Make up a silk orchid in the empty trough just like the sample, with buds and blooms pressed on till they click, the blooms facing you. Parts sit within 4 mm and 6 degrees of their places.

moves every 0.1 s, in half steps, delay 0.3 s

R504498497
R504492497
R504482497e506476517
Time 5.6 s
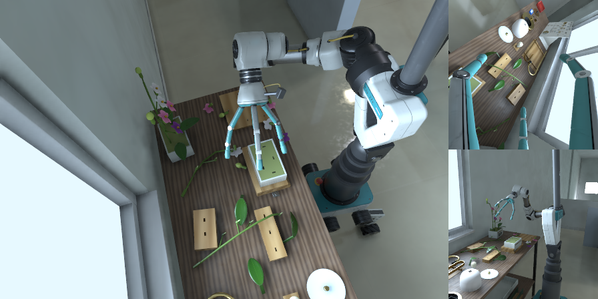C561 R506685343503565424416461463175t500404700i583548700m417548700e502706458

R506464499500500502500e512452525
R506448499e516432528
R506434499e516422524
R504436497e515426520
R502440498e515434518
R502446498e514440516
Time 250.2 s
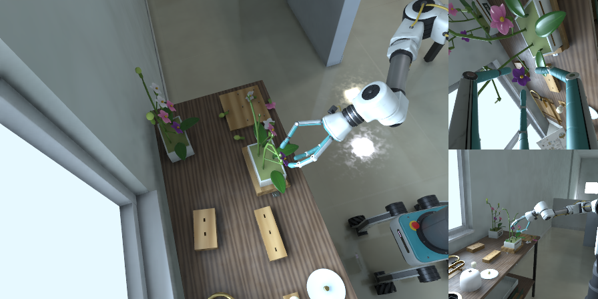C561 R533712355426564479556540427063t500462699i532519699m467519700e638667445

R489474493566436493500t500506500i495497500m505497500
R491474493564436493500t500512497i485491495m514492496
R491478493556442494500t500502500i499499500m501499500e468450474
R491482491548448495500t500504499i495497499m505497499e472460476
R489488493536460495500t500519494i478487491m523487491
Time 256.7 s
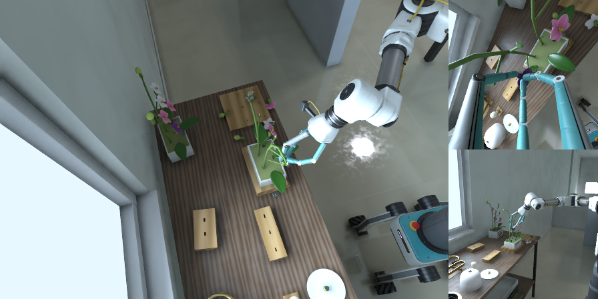C561 R530711353448585489582553522009t500479699i505502695m495503695e624653433

R506528501t500515496i495498499m504498499
Rm505498499
hold
hold
hold
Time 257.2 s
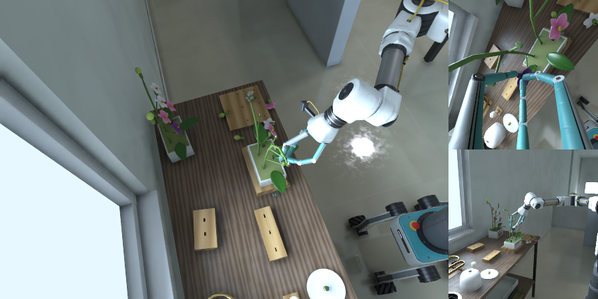C561 R530711353449586489583552521009t500479699i505502695m495502695e623653433

R507530503
R507532503503500492500
hold
R508532503
hold
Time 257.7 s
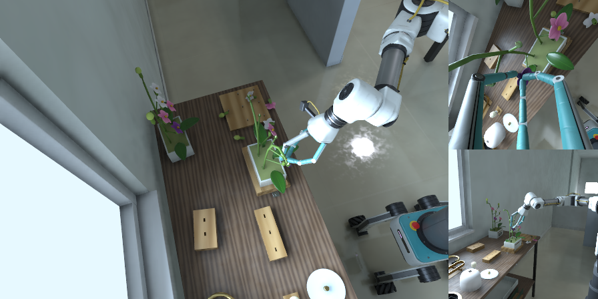C561 R531711353449586489583552521009t500478699i505501695m495502695e623653433

hold
R505528503t500514497i497501500m502500500
R503524504t500508499i504504502m495504502
R497518505500498498500t500502500i512509503m488508503
R491510507499496504500t500499500i515511504m485510504
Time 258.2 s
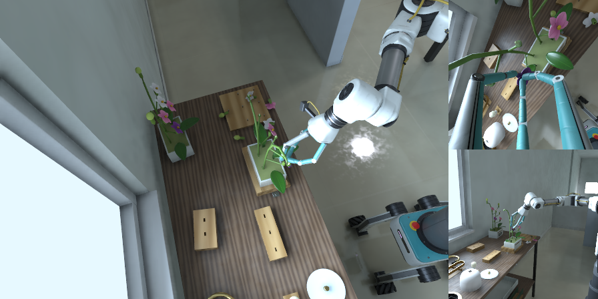C561 R531712353450586490583551522009t500478699i505501695m495501696e623653433

R497498508i515510504m485509503
R507482507i512507503m488508503
R523470507500500502500t500504499i506503501m491506502
R537460507t500504500i500499500m499501501
R541462506t500504500i497498500m503498500
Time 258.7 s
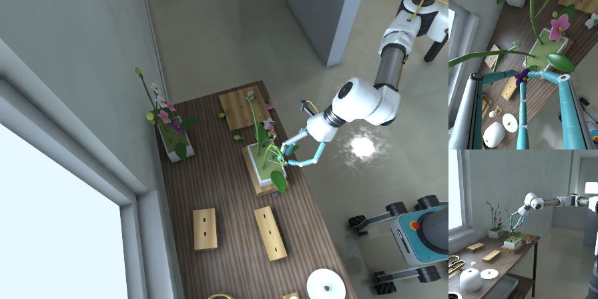C561 R530712354449585488582553522032t500474700i518511699m484509698e625653434

R533470503t500500501
R520484501t500499500
hold
hold
hold
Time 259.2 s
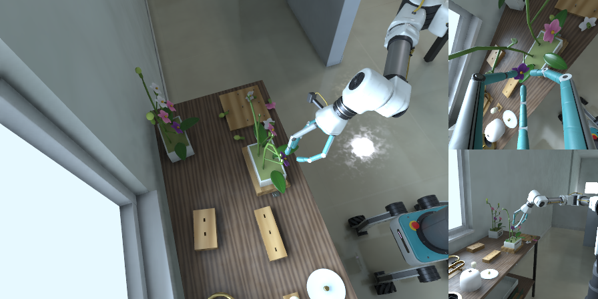C561 R535706356448584488581554522035t500478700i521512700m479513700e628651438

hold
R537520503493516481500t500495500i504502500m496502500
R570542508486532462500t500489500i509505500m491505500
R593558513485546448500t500486500i512507500m488506500
R597560513486548443500t500491500e500500500
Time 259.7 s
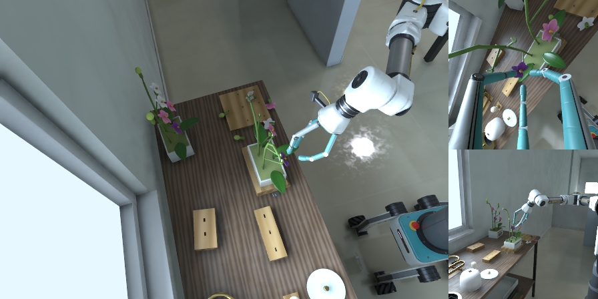C561 R536705356448585488581553522035t500477700i521512700m479512700e628651438

R584552510489542451500t500496500e502502502
R566538507493532463500e502502502
R541522504497520478500e502504502
hold
hold
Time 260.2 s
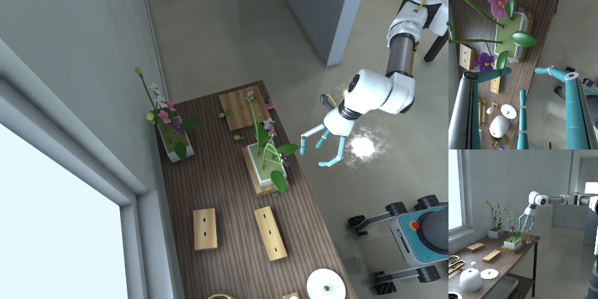C561 R554717359474596490597525493062t500463700i533519700m467518700e628651439

hold
hold
hold
R502498498 B500499500
B502496500
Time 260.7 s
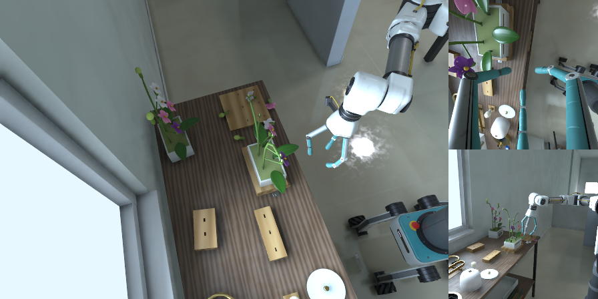C561 R559720359483598490598516484063t500462700i533519700m467519700e628652439

B505490500
B508483500
B511475500
B514469500
B517463500
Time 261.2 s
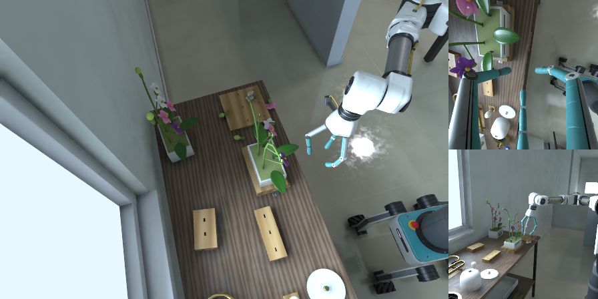C561 R558720360483598491597516484063t500462700i533519700m467519700e627652440

B519457500
B522452500
B524449500
B526445500
B527441501
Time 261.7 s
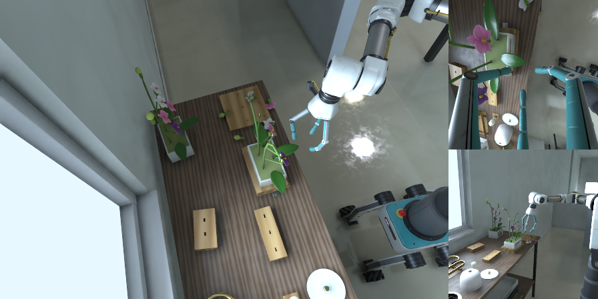C561 R547720377483598491598516484063t500462700i533519700m467519700e616652457

B528439501
B529437500
B530436500
B530436500
B529437500
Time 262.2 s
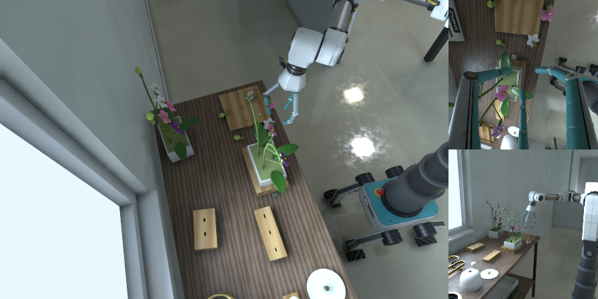C561 R527720405483598490598516484063t500462700i533519700m467519700e596652485

B528438500
B527440500
B526444500
B524448500
B522452500
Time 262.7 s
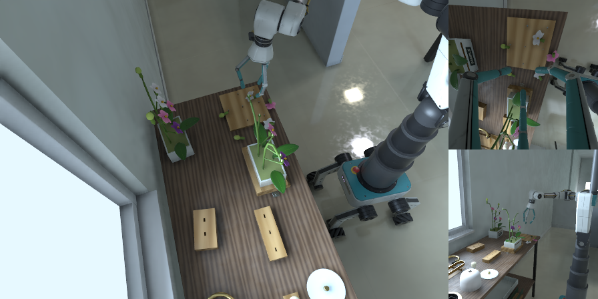C561 R504720436483598490598516484063t500462700i533519700m467519700e574652516

B520457500
B518462500
B515468500
B511475500
B508482500
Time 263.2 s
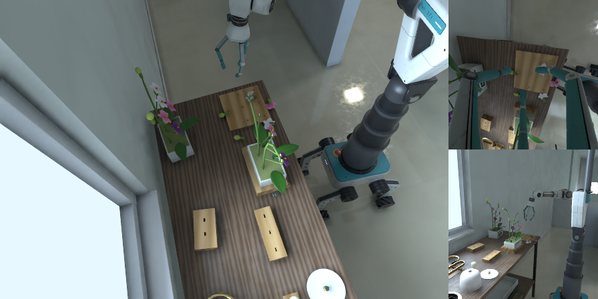C561 R487720462483598490598516484063t500462700i533519700m467519700e555652540

B505489500
hold
hold
hold
hold
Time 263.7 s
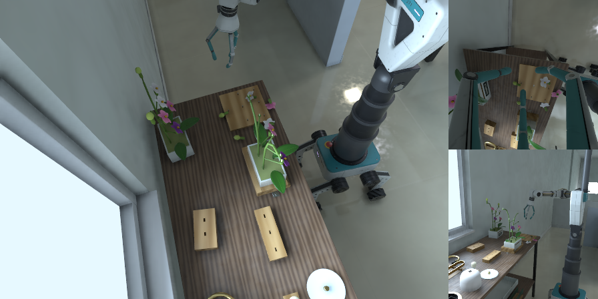C561 R479720473483598490598516484063t500462700i533519700m467519700e547651551

hold
hold
hold
hold
hold
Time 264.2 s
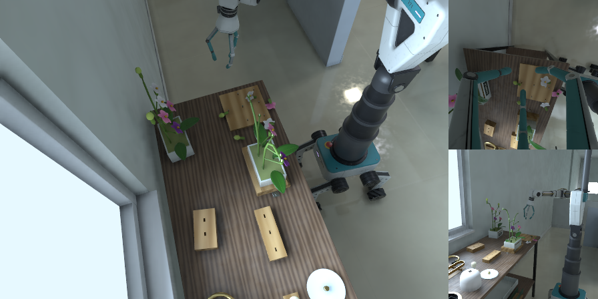C561 R479720472483598491598516485063t500462700i533519700m467519700e547652551

hold
R521518493501520482500
R541540488501540462500
R550562479505554447500
R547574473508558444500
